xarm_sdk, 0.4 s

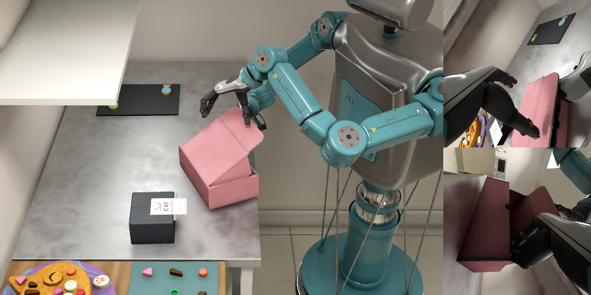R 527 -134 969, 93 1 -37, 20 84 51, 0, tips 14 29 124, 20 40 122, 4 45 124. L 528 -77 1079, 10 6 -99, -71 70 -3, 96, tips 15 12 123, 21 -105 124, 4 -106 125. Base. Camera 1133 1158 2015, -34 -72 -60, -90 43 0
right.set_servo_cartesian([526.8, -134.5, 969.3, 126.6, 51.0, 120.6])
right.set_gripper_position(0)
right.move_thumb(14.4, 28.9, 123.5)
right.move_index(20.0, 40.0, 121.7)
right.move_middle(4.1, 45.0, 123.7)
left.set_servo_cartesian([528.2, -76.9, 1079.4, -178.1, 6.4, -134.2])
left.set_gripper_position(850)
left.move_thumb(15.1, 12.3, 122.8)
left.move_index(21.1, -105.3, 124.3)
left.move_middle(4.2, -106.3, 125.4)
base.move(0.0, 0.0, 0.0)

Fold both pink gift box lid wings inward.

right.set_servo_cartesian([526.9, -134.3, 968.9, 126.6, 50.8, 120.6])
right.move_thumb(24.0, 51.9, 115.5)
right.move_index(18.9, 31.2, 116.3)
right.move_middle(5.5, 34.8, 117.1)
left.set_servo_cartesian([521.1, -77.1, 1067.1, -177.8, 6.4, -134.2])
left.move_thumb(15.6, 12.3, 123.4)
left.move_index(21.1, -105.6, 124.6)
base.move(-0.1, 0.0, 0.0)
